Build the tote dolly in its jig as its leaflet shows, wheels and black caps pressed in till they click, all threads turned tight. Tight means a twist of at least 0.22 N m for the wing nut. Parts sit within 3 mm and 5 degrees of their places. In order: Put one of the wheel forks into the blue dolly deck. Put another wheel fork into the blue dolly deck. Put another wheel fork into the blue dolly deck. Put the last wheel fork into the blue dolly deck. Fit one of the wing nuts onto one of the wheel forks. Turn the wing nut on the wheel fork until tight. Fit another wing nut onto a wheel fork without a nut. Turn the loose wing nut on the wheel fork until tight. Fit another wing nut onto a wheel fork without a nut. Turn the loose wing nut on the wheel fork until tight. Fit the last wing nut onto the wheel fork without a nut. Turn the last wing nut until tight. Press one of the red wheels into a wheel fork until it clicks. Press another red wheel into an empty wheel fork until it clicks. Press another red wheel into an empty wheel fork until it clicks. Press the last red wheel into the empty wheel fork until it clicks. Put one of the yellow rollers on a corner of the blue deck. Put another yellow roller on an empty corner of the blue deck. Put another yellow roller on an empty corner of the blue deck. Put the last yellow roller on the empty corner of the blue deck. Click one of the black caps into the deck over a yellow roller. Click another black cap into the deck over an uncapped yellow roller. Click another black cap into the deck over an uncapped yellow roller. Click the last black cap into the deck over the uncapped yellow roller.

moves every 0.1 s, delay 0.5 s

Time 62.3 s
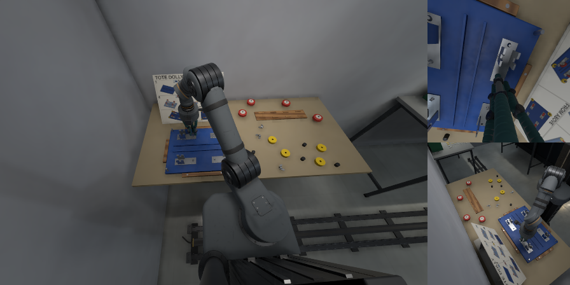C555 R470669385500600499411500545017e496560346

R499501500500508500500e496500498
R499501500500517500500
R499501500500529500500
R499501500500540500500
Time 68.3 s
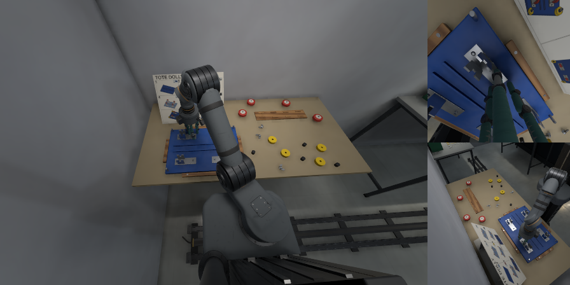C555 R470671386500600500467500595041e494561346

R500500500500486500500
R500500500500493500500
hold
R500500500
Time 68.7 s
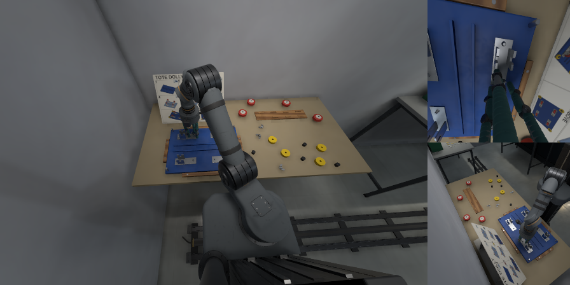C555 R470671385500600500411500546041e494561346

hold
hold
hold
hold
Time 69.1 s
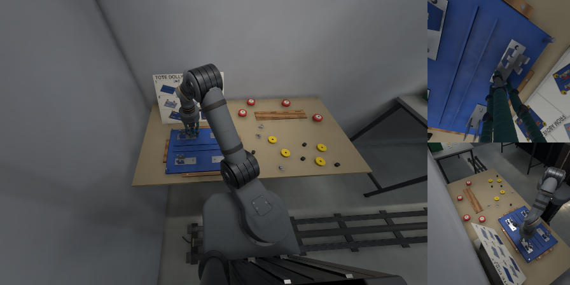C555 R470671385500600500404500528020e495561346

R500500500500520500500
R500500500500540499500
R500500500500550499500
R500500500500553499500
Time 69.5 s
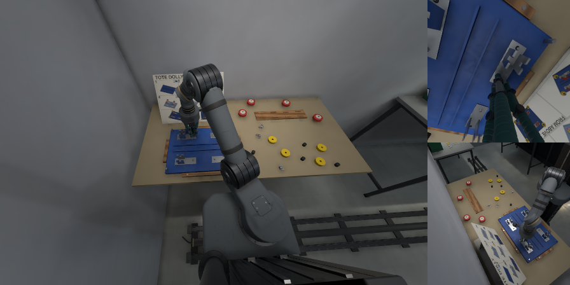C555 R470671385499600500404499528018e495561347

R500500500500555499500
R500500500500555499500
R500500500500555499500
R499500499500555499500
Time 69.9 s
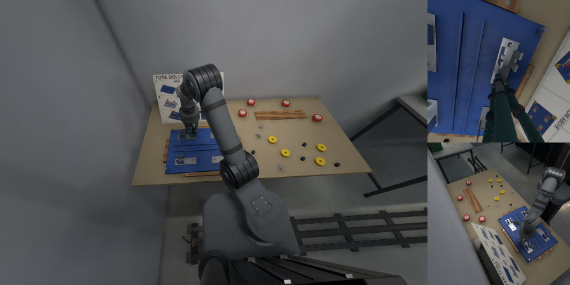C555 R470671385499600500422500562017e494561346

R499500500500555499500
R499500500500555499500
R499500500500555499500
R499500500500555499500
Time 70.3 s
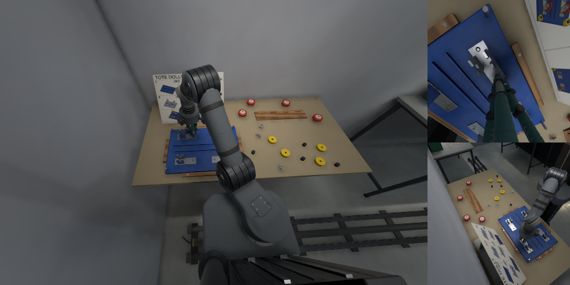C555 R470671385499600500493500600017e493561345

R499500500500555500500
R499500500500555500500e494504494
R499500500500555500500
R499500501500555500500
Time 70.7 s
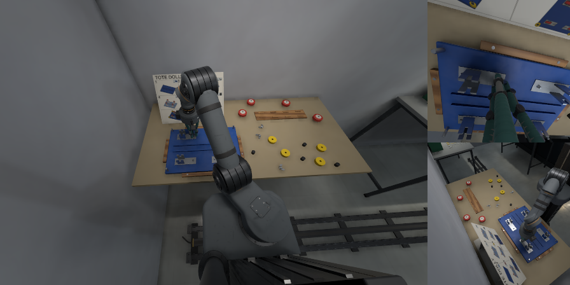C555 R470671385499600500569501572017e491562344

R499500501500555500500
R499500501500555500500
R499500501500555500500
R499500501500555500500
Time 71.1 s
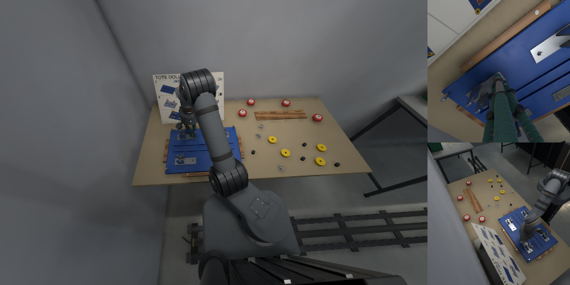C555 R470672385499600500600501498017e489563342

R500500501500555500500
R500500501500555500500
R500500501500555500500
R500500501501554500500
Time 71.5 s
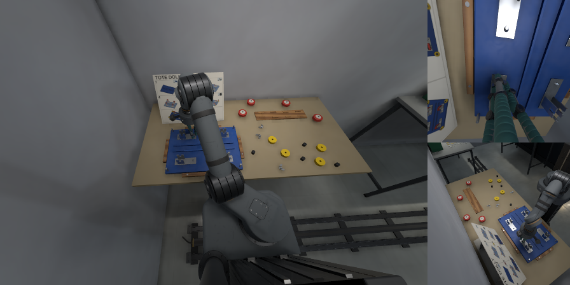C555 R470672385500600500557500418017e488564341

R500500501501549500500
R500500501500543500523
R500500501500531500500
R500500500501520500500
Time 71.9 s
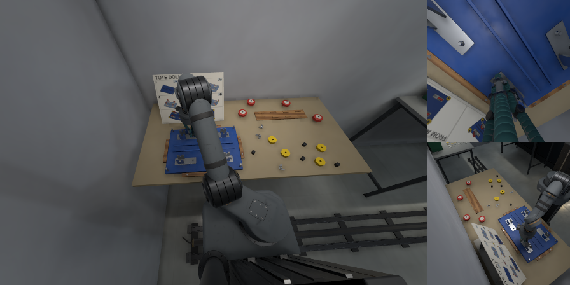C555 R470672385500600499488499401017e487566340

R500500499501510499500
R500500499500501499500
R500501500500487500500
R501501500500473500500
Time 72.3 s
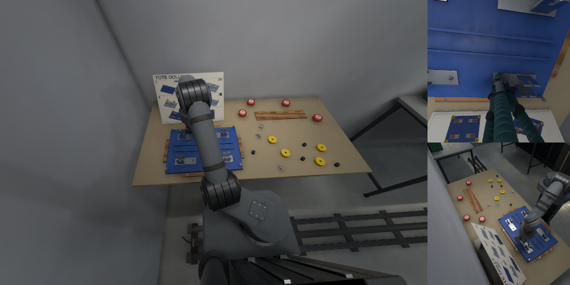C555 R470672386499600499424499435023e487567339

R501500500500459500500
R500499500500449500500
R500500500499446500500
R500500500499446500500e501499502
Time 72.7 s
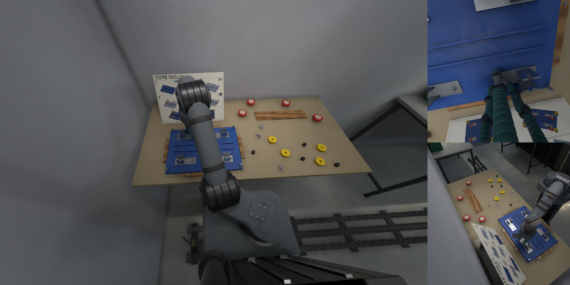C555 R470672386500600500424500435040e487567338

R500500500499446501500
R500500499500445501500
R500500500500445500500
R500500500500445500500
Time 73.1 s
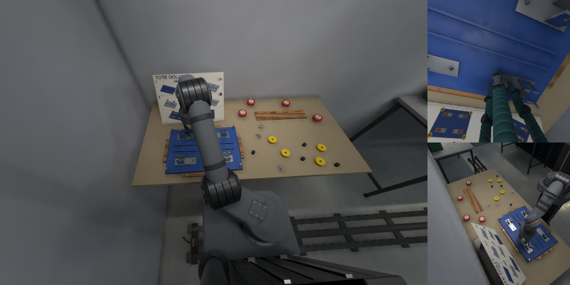C555 R470672386500600500484500401040e488566340

R500500500500445500500
R500500499499446500500
R500500500499446501500
R500500500499446501500
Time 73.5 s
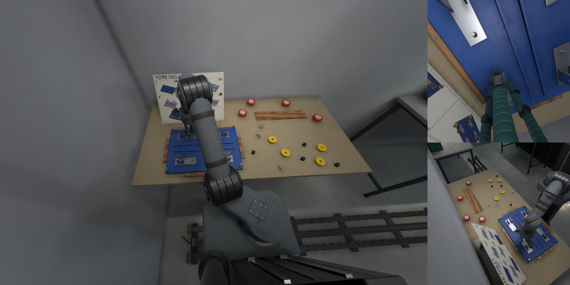C555 R470672385500600500562500422040e488564341

R500500500500445500500
R500500500500445500500
R500500500499446500500
R500500500499446500500
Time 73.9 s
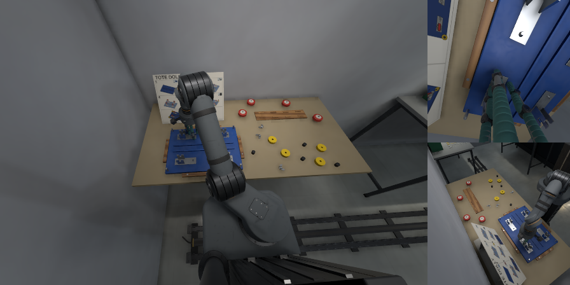C555 R470672385500600500599500483040e490563342

R500500500500445500500
R500500500500445501500
R500500500499445500500
R501500500499446500500e501500501
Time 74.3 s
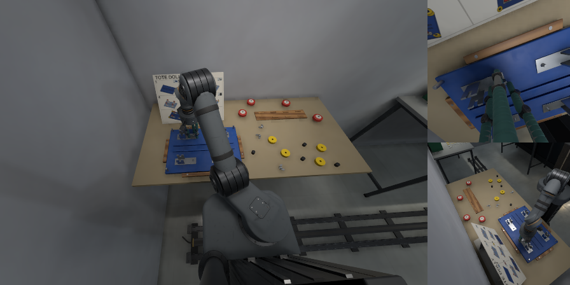C555 R470672385500600500579500561040e491562344

R500500500500446500500
R499500499500445500500
R500500500500447500500
R501500501499452500500
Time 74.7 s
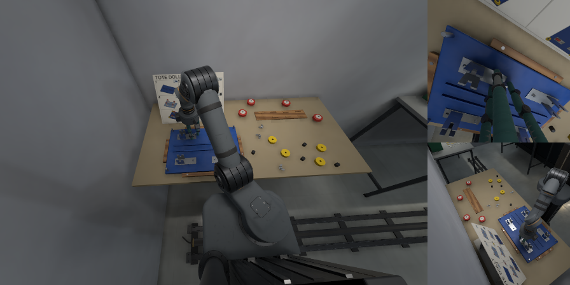C555 R470672385500600500508500600040e493561345

R500500500499463500500
R500500499500474500460
R500500499500485500500
R500500500500493500500
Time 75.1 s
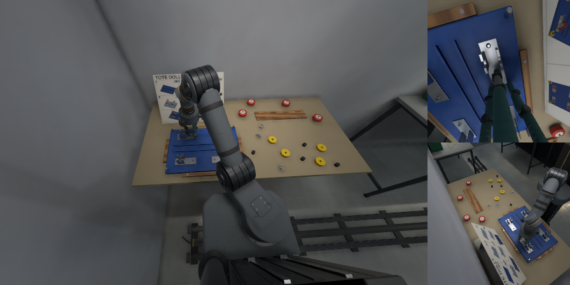C555 R470672385500600500432500574040e494561346

hold
R500500500
hold
hold
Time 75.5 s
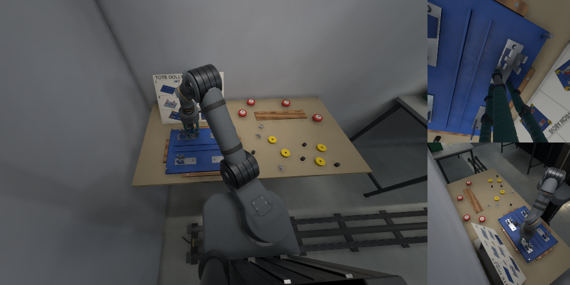C555 R470672385500600500405500531037e495561346

R500499501500520500500
R500499501500540500500
R500499501500550500500
R500499500500553500500
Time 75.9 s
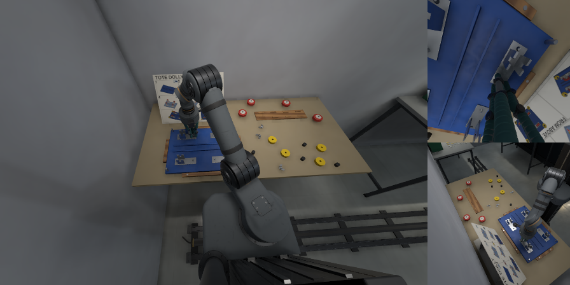C555 R470672385500600500404500528018e495561346

R500499500500555500500
R500499500500555500500
R500499500500555501500
R500499500500555501500
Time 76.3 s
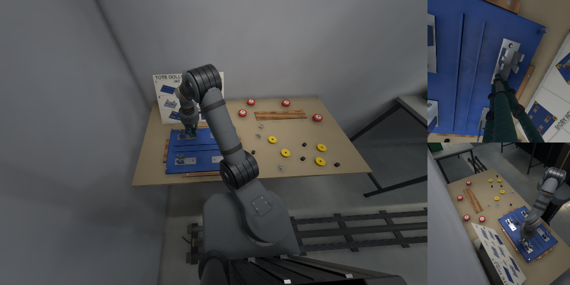C555 R470672385500600500429500570017e494561346

R500499500500555500500
R500499500500555500500
R500499500501555500500e495502495
R500499500501555500500
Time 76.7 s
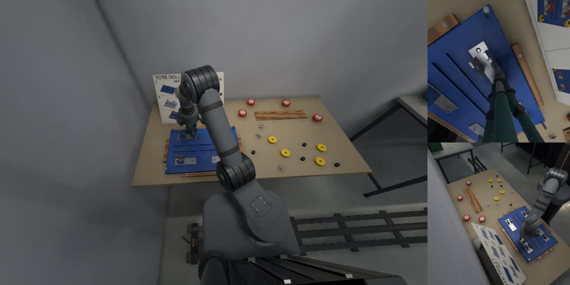C555 R470672385500600500493500600017e492561345

R500499500501554500500
R500499500501554500500
R500499500501555500500
R500499500501555500500
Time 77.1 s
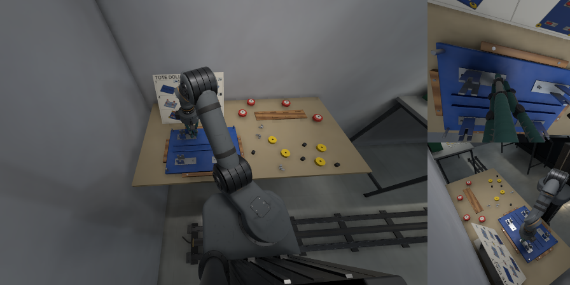C555 R470672385500600500569500572017e491562344

R500499500501555500500
R500499500501555499500
R500499500501555499500
R500499500501555499500
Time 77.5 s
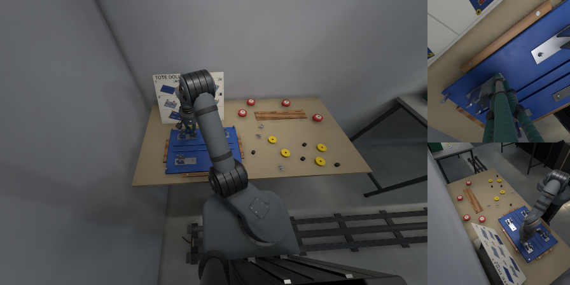C555 R470672385500600499600500498017e490563343

R500499500501555499500
R500499500501555499500e495506493
R500499500500555499500
R500499500500554499500
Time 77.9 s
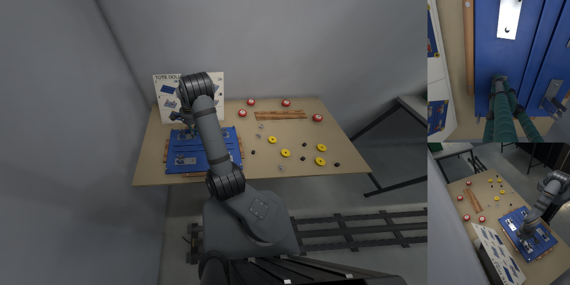C555 R470672385499600499565500424017e489564341

R500499500500549499500
R500499500500543499524
R500499501500531499500
R500500501500520499500
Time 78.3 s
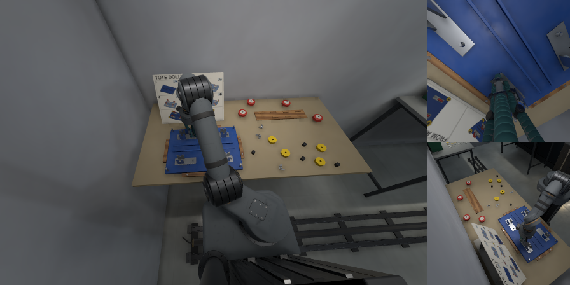C555 R470672385499600500488500401017e488566339

R500501499499510499500
R500501499500501499500
R500500500500487500500
R500500500500473500500
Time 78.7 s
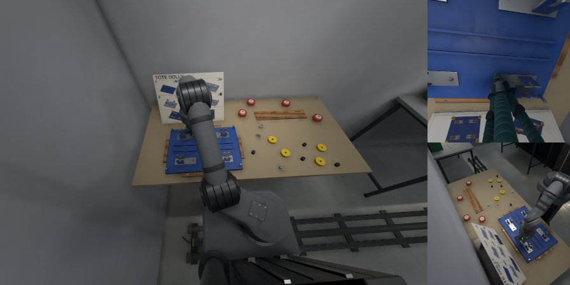C555 R470672385499600500427499432021e487567338

R500500500500459500500
R500500500499450500500
R500500500499446500500
R500500500500445501500
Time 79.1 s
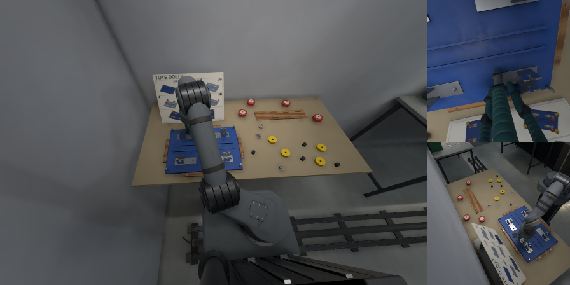C555 R470672385500600500421500439041e487567338

R500500500500445501500
R500500500500445500500
R499500500500446500500
R499500500499446500500
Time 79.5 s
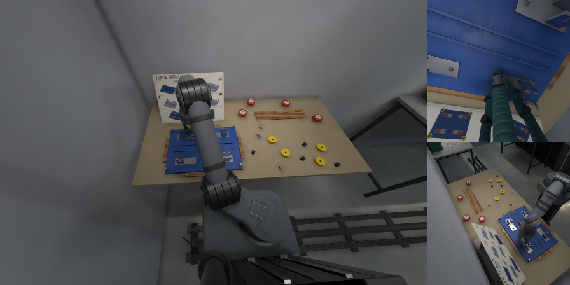C555 R470672385500600500474500404041e488566340

R500500500499445500500
R500500501499445501500
R500500500499446501500
R500500500500446500500e501498501
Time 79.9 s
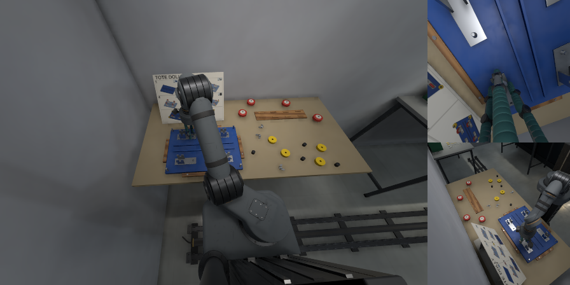C555 R470672385500600501562500422041e488564341

R500499500500445500500
R500500499500445500500
R500500500499446500500
R500500501499445500500
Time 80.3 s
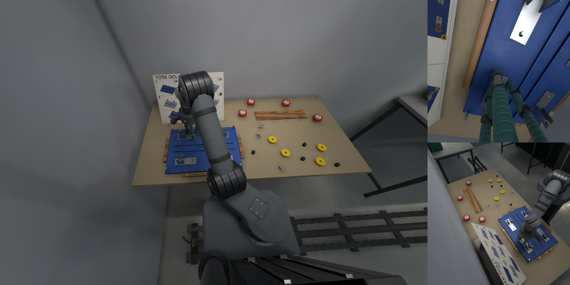C555 R470672385500600500600500493041e490563343

R500500501499445501500
R500500500500446501500
R500500500500446500500
R500500500500445500500
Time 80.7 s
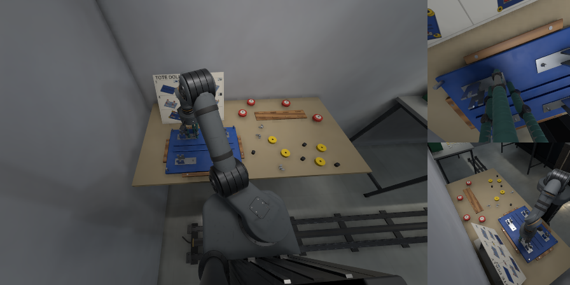C555 R470672385500600500579500561041e491562344

R500500500499445500500
R500500500499446500500
R500500500500448500500
R499500500500451500500
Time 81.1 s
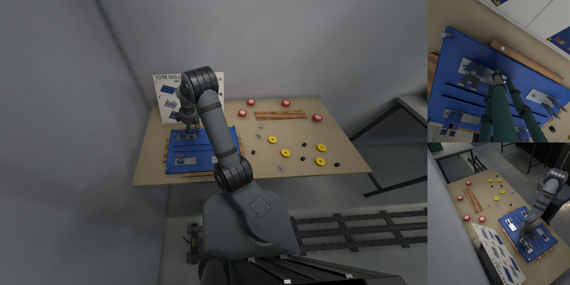C555 R470672385500600500509500600041e492561345

R499500500500462500500e500500500
R500500501500474501460
R500500500500486500500
R500500500500493500500
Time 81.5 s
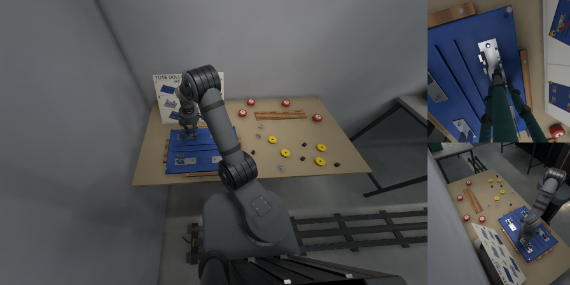C555 R470672385500600500433500574041e494561346

hold
hold
hold
hold
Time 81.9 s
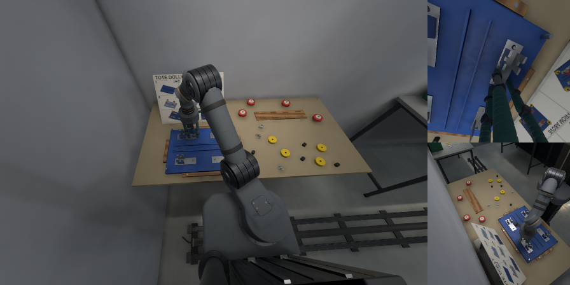C555 R470672385500600500405500531038e495561347

hold
R500499500500520500500
R500499500500540500500
R500499500500550501500
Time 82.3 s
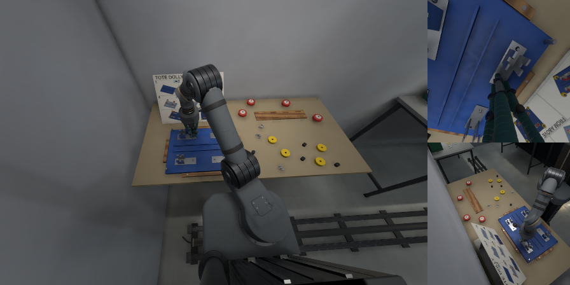C555 R470672385500600500404500528018e495562347

R499499500501553501500
R499499500501555500500
R499499500500555500500
R499499500501555500500
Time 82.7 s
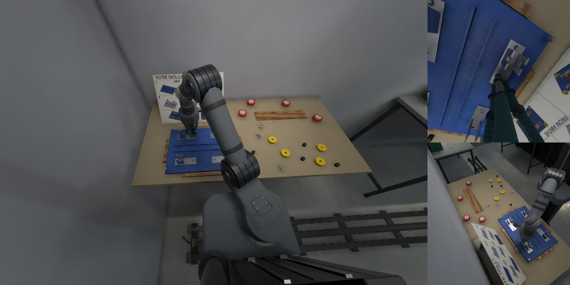C555 R470672385500600500412500547017e494562347

R499499500501555500500e494501494
R499499500501555500500
R499499500501554500500
R499499501501554500500
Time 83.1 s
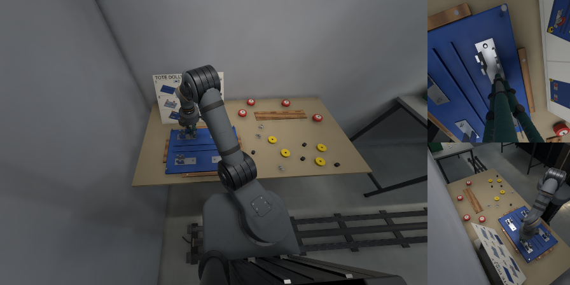C555 R470672385500600499473501596017e493562346

R499500501501555500500
R499500501501555499500
R500500501501555499500
R500500501501555499500
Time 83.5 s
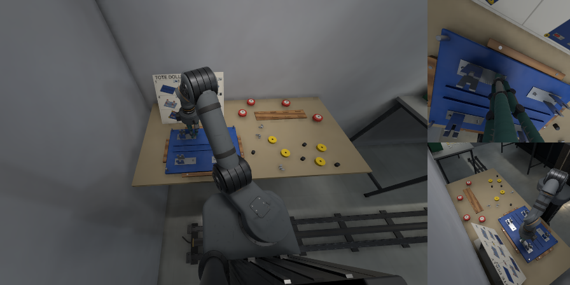C555 R470672385500600499561501579017e491562344

R500500501501555499500
R500500501501555499500
R500500501500555499500
R500500501500555499500
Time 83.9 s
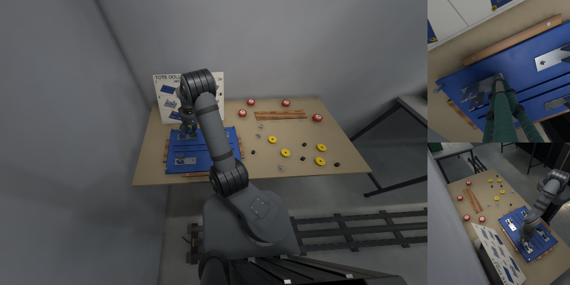C555 R470672385500600500598500519017e490563343

R500500500500555499500
R500500500500555499500
R500500500500555499500
R500500500500555499500e495507494
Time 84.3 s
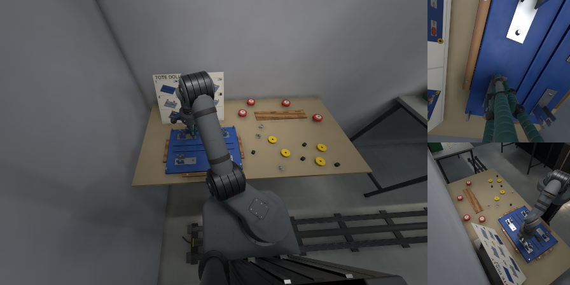C555 R470672385499600500573500432017e489564342

R500500500500554499500
R500500500500550499500
R500500500499543499524
R500500500499531499500
